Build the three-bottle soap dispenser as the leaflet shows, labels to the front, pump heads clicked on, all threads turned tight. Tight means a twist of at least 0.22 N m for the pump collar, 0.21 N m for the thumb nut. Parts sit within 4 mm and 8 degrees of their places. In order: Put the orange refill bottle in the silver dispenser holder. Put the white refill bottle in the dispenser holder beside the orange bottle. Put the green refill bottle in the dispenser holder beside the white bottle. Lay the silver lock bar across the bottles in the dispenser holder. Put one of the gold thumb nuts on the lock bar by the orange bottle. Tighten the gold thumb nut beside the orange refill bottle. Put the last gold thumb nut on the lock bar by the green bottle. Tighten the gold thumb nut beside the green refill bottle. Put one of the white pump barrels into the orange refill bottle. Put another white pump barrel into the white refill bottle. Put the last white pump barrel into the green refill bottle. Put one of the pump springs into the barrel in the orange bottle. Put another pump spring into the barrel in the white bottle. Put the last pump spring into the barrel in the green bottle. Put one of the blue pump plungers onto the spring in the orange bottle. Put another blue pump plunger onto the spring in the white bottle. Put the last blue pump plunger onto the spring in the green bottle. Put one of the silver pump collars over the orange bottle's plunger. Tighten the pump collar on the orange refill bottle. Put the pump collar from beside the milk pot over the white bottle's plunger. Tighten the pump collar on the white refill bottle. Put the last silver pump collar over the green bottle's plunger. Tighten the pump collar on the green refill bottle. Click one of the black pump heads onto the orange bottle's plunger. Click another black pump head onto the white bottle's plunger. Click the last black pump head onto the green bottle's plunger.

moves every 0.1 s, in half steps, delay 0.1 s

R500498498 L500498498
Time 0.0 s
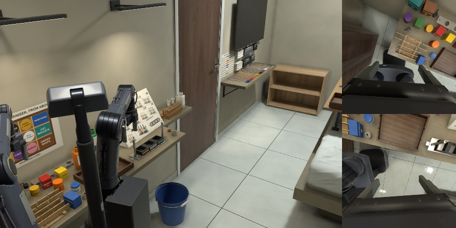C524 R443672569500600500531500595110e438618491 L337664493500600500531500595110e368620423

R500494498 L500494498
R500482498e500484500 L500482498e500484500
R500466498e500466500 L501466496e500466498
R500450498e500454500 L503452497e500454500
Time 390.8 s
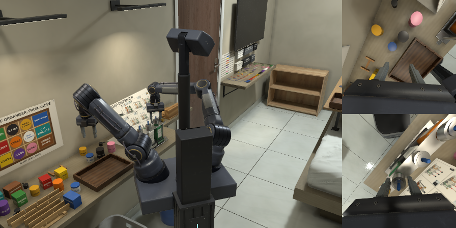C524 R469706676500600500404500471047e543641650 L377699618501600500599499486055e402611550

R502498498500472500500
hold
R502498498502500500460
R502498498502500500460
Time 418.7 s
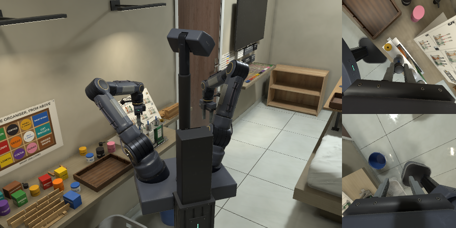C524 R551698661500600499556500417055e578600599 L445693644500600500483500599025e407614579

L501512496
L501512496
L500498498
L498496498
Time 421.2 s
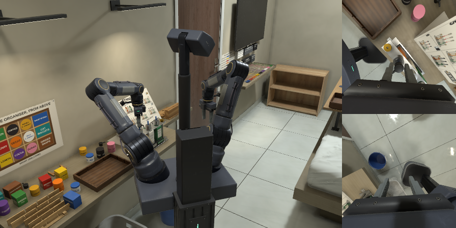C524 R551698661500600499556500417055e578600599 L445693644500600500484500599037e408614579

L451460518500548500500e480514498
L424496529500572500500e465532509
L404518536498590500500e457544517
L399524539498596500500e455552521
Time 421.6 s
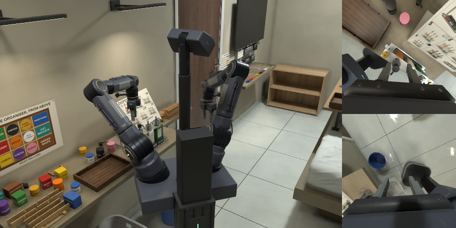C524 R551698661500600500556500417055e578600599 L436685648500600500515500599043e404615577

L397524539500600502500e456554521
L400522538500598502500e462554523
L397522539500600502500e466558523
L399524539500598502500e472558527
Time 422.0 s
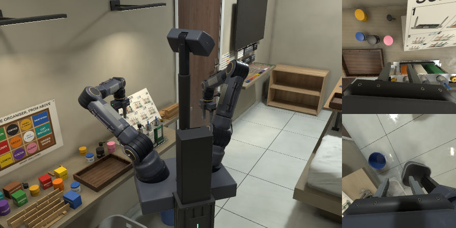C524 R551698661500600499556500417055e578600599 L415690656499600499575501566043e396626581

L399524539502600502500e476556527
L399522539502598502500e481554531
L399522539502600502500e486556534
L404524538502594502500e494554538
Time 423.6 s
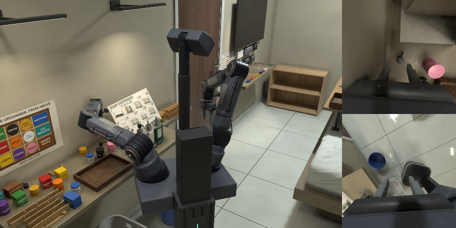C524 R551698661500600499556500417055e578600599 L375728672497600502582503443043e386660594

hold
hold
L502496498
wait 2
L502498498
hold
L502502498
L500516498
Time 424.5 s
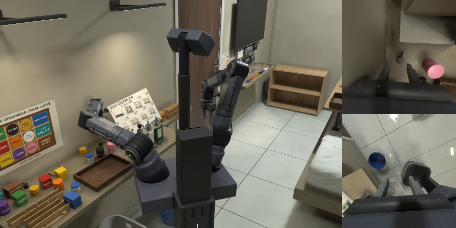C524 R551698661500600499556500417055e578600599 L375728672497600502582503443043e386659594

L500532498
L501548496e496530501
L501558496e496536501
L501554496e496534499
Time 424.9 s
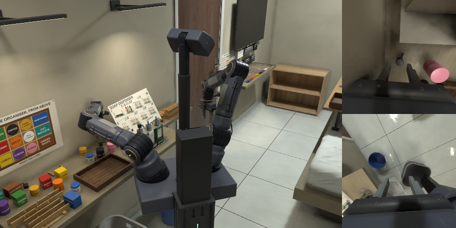C524 R551698661500600499556500417055e578600599 L375734672497600502582503443043e385663594

L501544496500500500460
L501524496502500500460
L500508498502500500460
hold
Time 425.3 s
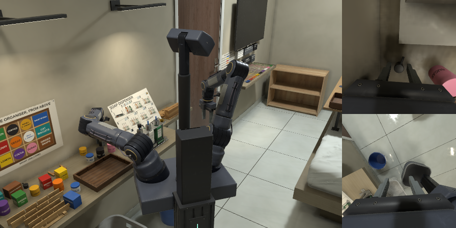C524 R551698661500600499556500417055e578600599 L375743672497600502582503443043e385668594

L502498498500500500462
hold
L502494498
L500480500
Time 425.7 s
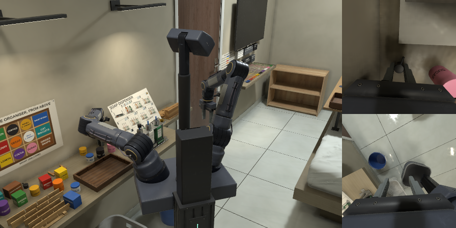C524 R551698661500600499556500417055e578600599 L375743672497600502582503443025e384668594

L500460498
L503434497
L510416492
L529412480e498450479
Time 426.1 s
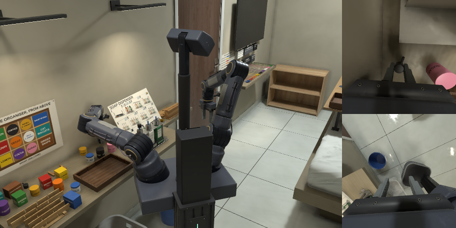C524 R551698661500600499556499417055e578600599 L375736672497600502582504443024e385664593

L551422462e492448461
L574434444
L590444434498502500500
L604448437498512500500
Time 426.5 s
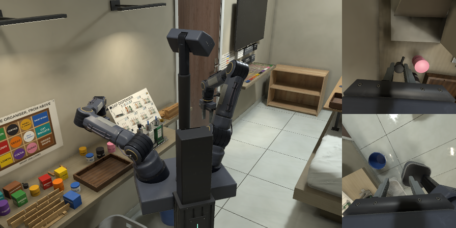C524 R551698661500600499556500417055e578600599 L384720665497600503582504443024e383652586

L610446448498524498500e508454473
L615442472498542498500e513468497
L616442493497560497500e520480521
L620440506497572497500e526486540
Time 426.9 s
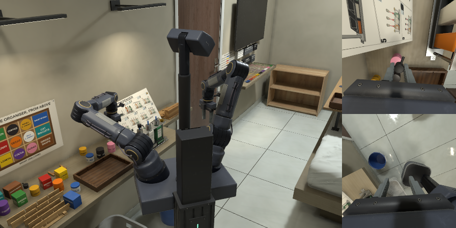C524 R551698661500600499556499417055e578600599 L406709655497600503572504431024e385641579

L619440508498574498500e531490548
L619438508498576498500e536492553
L619438508498576500500e543494558
L617438509498574500500e548496564
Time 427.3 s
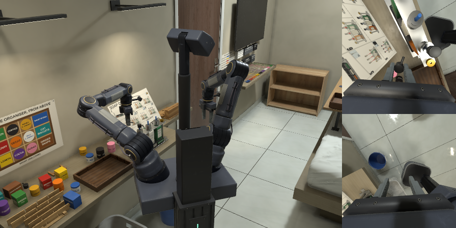C524 R551698661500600499556499417055e578600599 L430697657500600502528502404024e391638588

L613444508498572500500
L597466507498562500500
L577494504500550500500
L547520502500530500500
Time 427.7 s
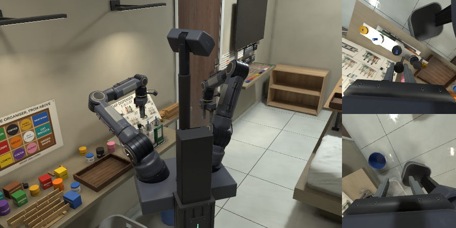C524 R551698661500600499556500417055e578600599 L452687659500600500478500402024e401637601

L518532500500514500500
L502524498e494520507
L498508498
hold
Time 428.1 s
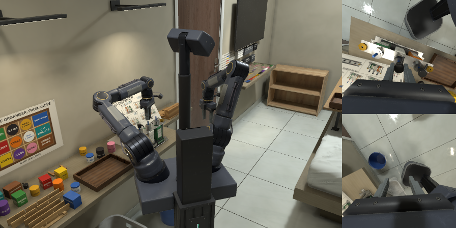C524 R551698661500600499556500417055e578600599 L459692660500600500464500407024e404640605

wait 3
L498500498
hold
L498500498
hold
hold
L498502500
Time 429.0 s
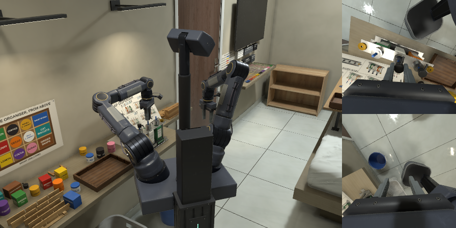C524 R551698661500600499556500417055e578600599 L458692660500600500465500407024e403641605

L496504501
L496508501500500498500
L498510500
L498510498
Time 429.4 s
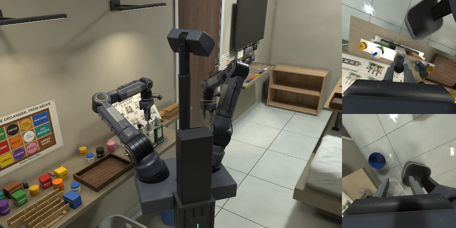C524 R551698661500600499556500417055e578600599 L458693660501600500465500406024e403641605

L498510498
L498510498
L500512498
L500514498
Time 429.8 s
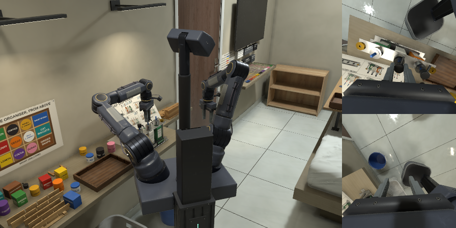C524 R551698661500600499556500417055e578600599 L457695660501600500464500407024e402642605

L500498498
hold
L498496498
hold
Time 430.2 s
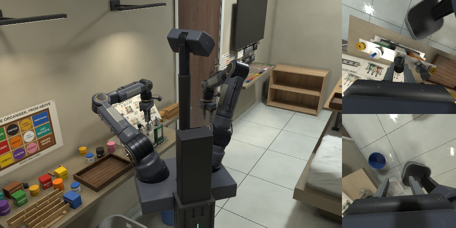C524 R551698661500600499556499417055e578600599 L458695661501600500465500407024e402642605

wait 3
L500502498
L501506496
L501510496
L498514498
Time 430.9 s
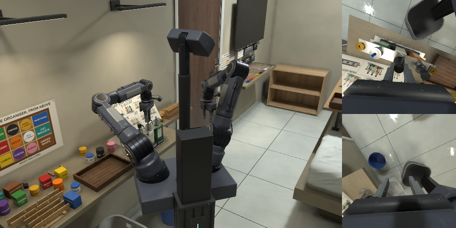C524 R551698661500600499556500417055e578600599 L458696660501600500464500407024e402642605

L498516498
hold
hold
hold
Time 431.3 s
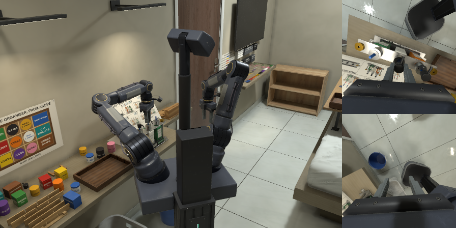C524 R551698661500600499556500417055e578600599 L458697660501600500464500407024e402643605

L498504498500500500515
L498498498
L498484498
L498464498500500500510
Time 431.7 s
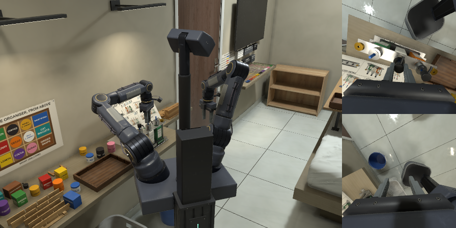C524 R551698661500600499556500417055e578600599 L457697660501600500464500407027e402642605

L493438492500496500500e506476491
L483424486500488500500e500470480
L453442469498466498500e477470454
L424470453499446496500e455472425
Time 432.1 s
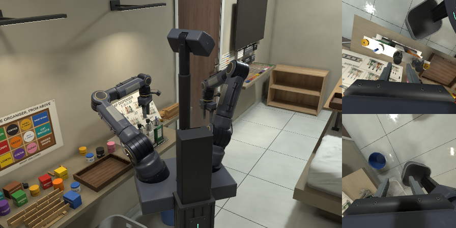C524 R551698661500600499556500417055e578600599 L455684659501600500470500405035e403638602

L399494439499432496500e440474399
L390502431499424496500e444472383
L388506431499422494500e453472375
L388506431501422494500e468472372
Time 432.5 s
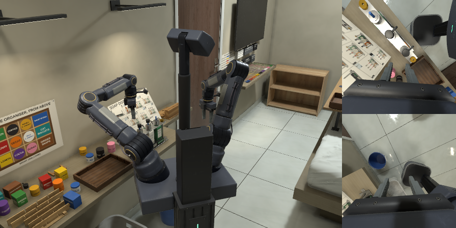C524 R551698661500600499556500417055e578600599 L435683647504600501518500402034e392632583

L388504433501422494500e485470372
L390504433501422496500e499470381
L387504435503422497500e510472388
L388504433503422497500e519472396
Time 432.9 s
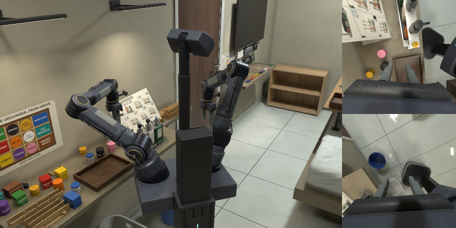C524 R551698661500600499556500417055e578600599 L412684633506600506568500426034e389626557

L388506433505422497500e527474406
L388506433505422497500e532476419
L388506433504424499500e533480433
L387504435504424501500e532482448
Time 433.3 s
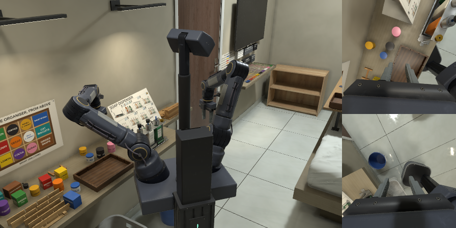C524 R551698661500600499556499417055e578600599 L389686620504599512596499473034e394620537

L384504432504422501500e530484457
L386504432504424501500e523486468
L384504432506422501500e517490477
L386504432505422503500e511494486
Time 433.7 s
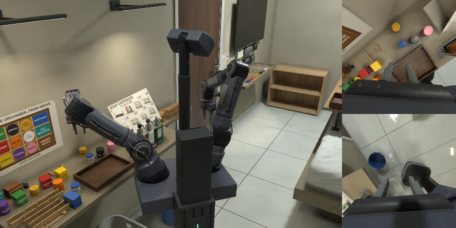C524 R551698661500600499556500417055e578600599 L365687606496599515596499527034e399617528

L384504430503422505500e504500493
L388502433503424505500e496504501
L386504430503424505500e487510503
L385504428503422507500e478518507
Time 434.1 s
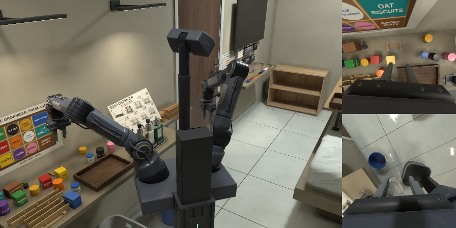C524 R551698661500600499556500417055e578600599 L341688592486598514567499574034e400617526

L385504428503422507500e471526512
L386504430503422507500e466532517
L387504428501422506500e456540523
L391506429498424508500e450548530
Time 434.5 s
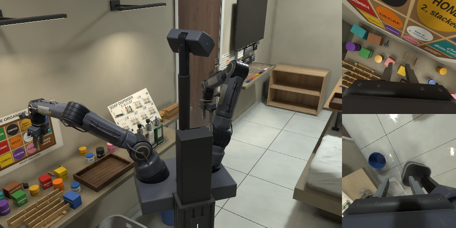C524 R551698661500600500556500417055e578600599 L317689578477597505518499598034e395622528

L407520439499436506500
L427536451499448506500
L457558472499470504500
L482578488500486502500
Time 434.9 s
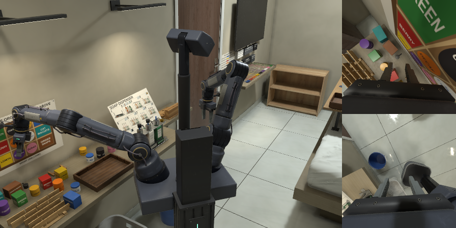C524 R551698661500600499556499417055e578600599 L299694566474596494475500597034e385633534

L499592496
L502592498e486534489
L504590499e484538490
L504588501e485536495
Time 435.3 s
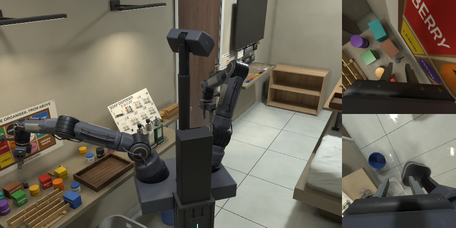C524 R551698661500600499556499417055e578600599 L298713565474596493472500596034e381640533

L502570500e488530497
L502550498e490524498
L502526498
hold
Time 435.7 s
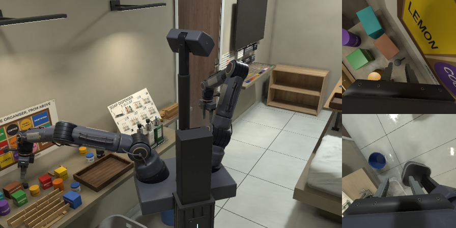C524 R551698661500600499556499417055e578600599 L298727565474596493472500596034e378646533

hold
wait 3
L506496499
hold
L504496499
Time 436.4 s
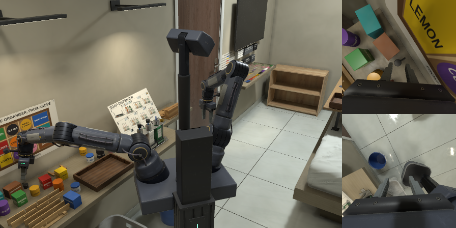C524 R551698661500600499556499417055e578600599 L298727565474596493472500596034e378647532

hold
hold
L502514498
L503532497500500502500
L503552497
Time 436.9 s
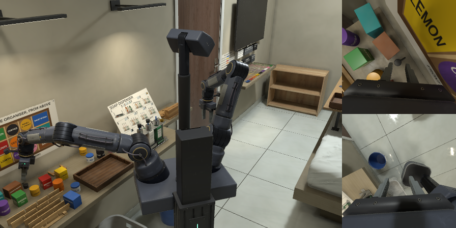C524 R551698661500600499556499417055e578600599 L298729566474596493472500596034e378647532

L501558494500502502500
L503556497
L503546497500502502466
L502522498
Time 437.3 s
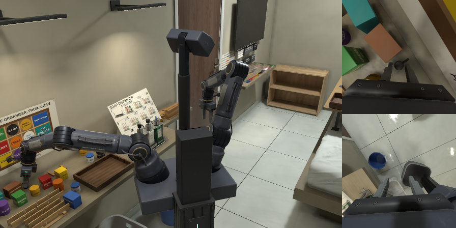C524 R551698661500600499556499417055e578600599 L298741565473596493473500596034e376652533

L502506498500500500500
hold
hold
hold
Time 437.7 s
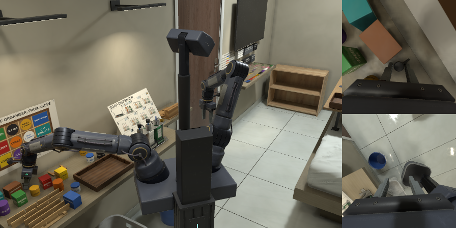C524 R551698661500600499556499417055e578600599 L298743565473596492473500596034e376654533

hold
hold
L503494497
L503478497e501494494
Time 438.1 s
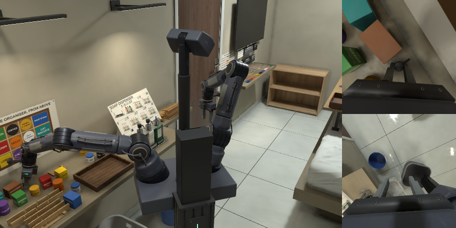C524 R551698661500600499556499417055e578600599 L298743565473596492473500596025e376654533

L502458498e506484493
L504432501e511468494
L509414504500502500500e517454496
L528414514500514500500
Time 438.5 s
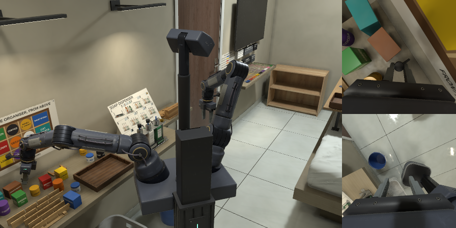C524 R551698661500600499556499417055e578600599 L299733565473596492473500596024e377650532

L550426531500526500500
L579444552500542500500
L598460566498552498500e538438484
L611468575500558498500e538444484
